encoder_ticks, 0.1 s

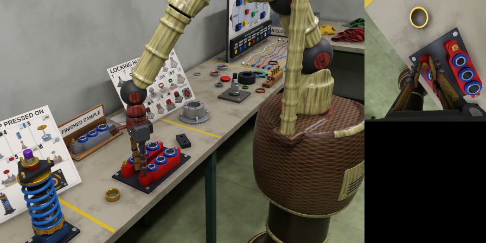R joints -63 28 33 84 0 34 167, 307 532 81, 0 0 -100, 97 -25 0, 23. Torso joints 259. Base. Camera -576 1043 799, 69 -54 -48, -64 -77 -5
1336,2370,2423,3004,2044,2437,3949,23,259,0,0,2048

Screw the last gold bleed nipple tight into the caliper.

1335,2371,2424,3003,2044,2434,3949,23,259,0,0,2048
